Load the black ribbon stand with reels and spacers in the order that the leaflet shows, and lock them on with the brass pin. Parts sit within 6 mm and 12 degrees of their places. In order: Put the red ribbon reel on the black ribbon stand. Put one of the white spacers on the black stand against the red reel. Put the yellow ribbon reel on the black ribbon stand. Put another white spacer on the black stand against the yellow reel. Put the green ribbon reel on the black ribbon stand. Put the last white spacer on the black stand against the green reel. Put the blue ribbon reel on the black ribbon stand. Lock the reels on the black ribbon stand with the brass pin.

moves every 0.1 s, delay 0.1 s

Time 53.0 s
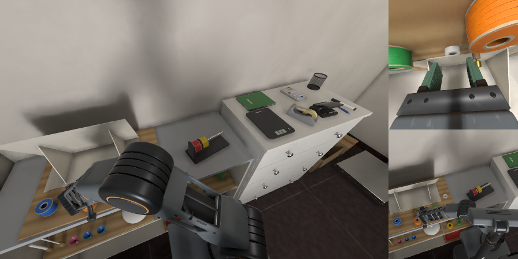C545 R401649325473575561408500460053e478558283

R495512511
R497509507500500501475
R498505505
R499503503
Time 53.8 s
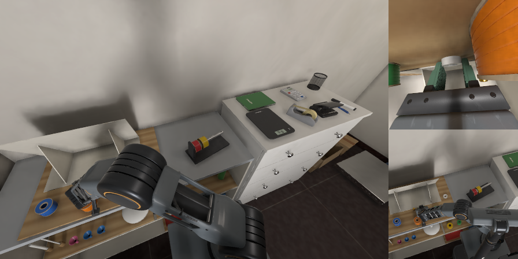C545 R399655330473574561408499460035e475562285

hold
hold
R501497500
R503494501
R509489501498501500500
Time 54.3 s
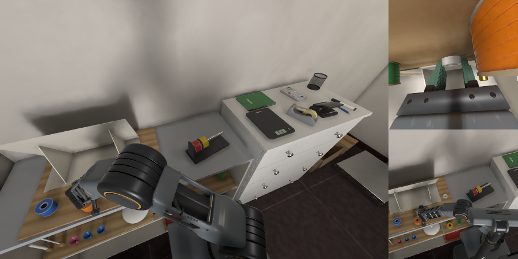C545 R399654330473574561408499460035e475561285

R515485502496503501500
R524480504495505502500
R533478506493507502500
R541478509490509502500
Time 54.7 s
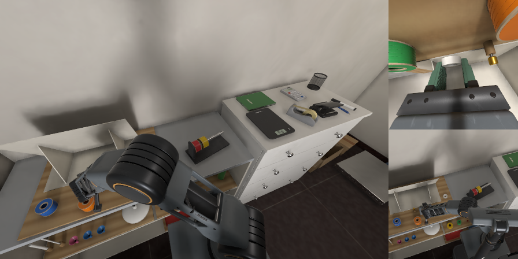C545 R407647331474577558406495465035e482555285

R545479512489510503500
R547482515489510503500
R547484516488510503500
R547486518488511503500
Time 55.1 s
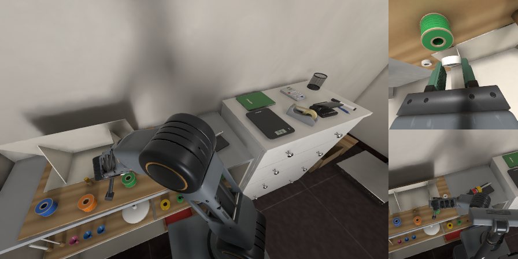C545 R427638337478585548403486480035e497544287

R547486519488511503500
R547487520488511503500
R546488521488510503500
R546488521488510503500
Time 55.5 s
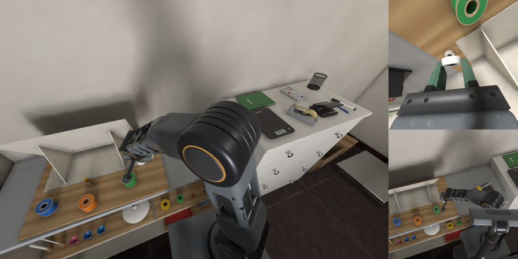C545 R447632346480592535402479499035e512538287

R546488521488511503500
R546489521488511503500
R546490521488510503500
R546491522488510503500
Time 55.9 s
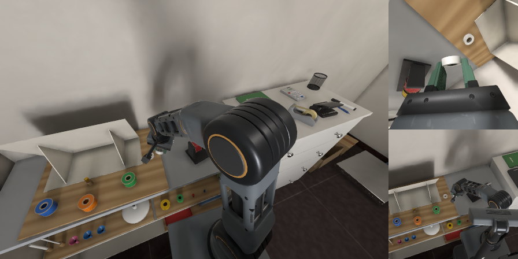C545 R467627355480596521405476519035e521536287

R545492523488511503500
R546494524488511503500
R546495524489510502500
R546497524489510502500
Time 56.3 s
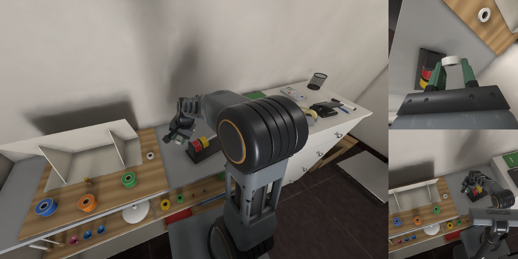C545 R490623366476597505411476540035e527536292

R545499524488510503500
R545501525488510503500
R545502525489510502500
R545504525489510502500
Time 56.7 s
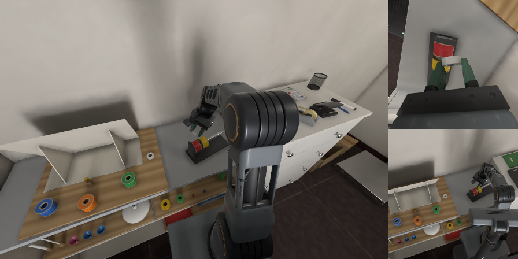C545 R507623376472596493419480555035e529539301

R545505525489510503500
R544507525490510503500
R543508525490509503500
R542511524490509502500
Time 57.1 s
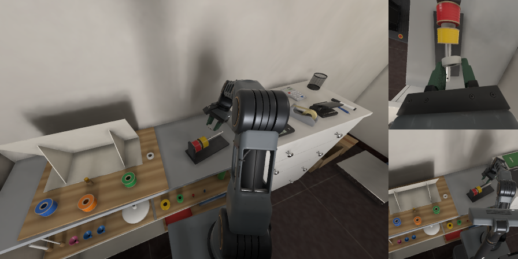C545 R529626388465592481430488570035e538549319

R541515523490509502500
R535520519491508502500
R528524515492507502500
R518524509494506502500
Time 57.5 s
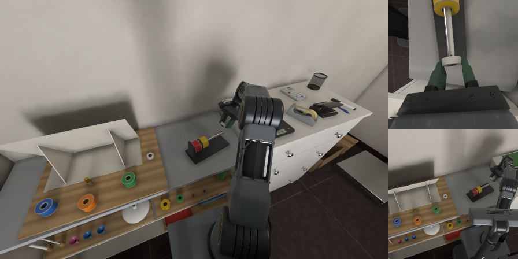C545 R543633396460588474438496579035e545559329

R511522504496505502500
R504517500497503501500
R500512499
R498506499499501500500
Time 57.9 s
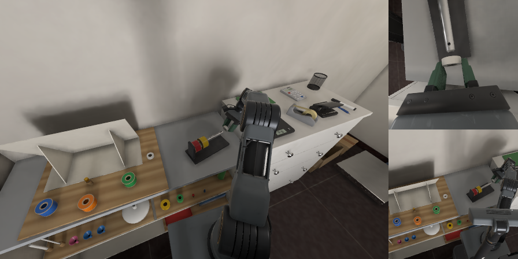C545 R548642398456585471444499583035e549568335

R499503499
hold
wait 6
R499501499500500500509
R498502498
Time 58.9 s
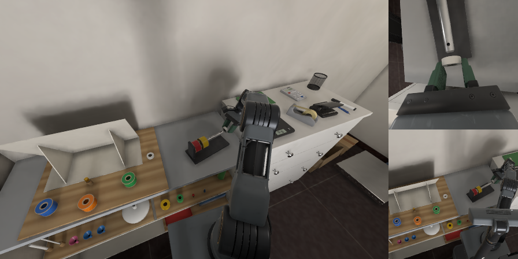C545 R547643397456585471444500583035e549568336

R496502498
R495503497
R492503495
R489502492
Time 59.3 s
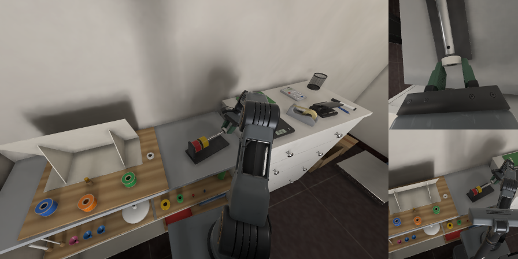C545 R545644396456585470444500583035e548567335

R484500489
R478501485
R472500481
R468500478
